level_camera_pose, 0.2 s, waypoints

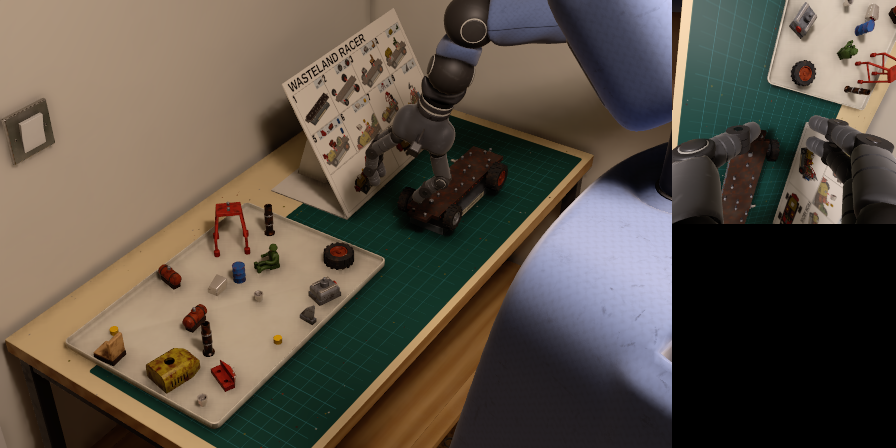R 108 997 1478, -29 95 15, -88 -32 34, 62, tips 0 -43 176, 15 42 178, -15 42 178. Base. Camera 1151, -1 59 80, 100 1 0
R527749619471595515412468534062t500500500i500500500m500500500 B500500500

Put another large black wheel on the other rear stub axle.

R518752615485598517404482523062i500501500
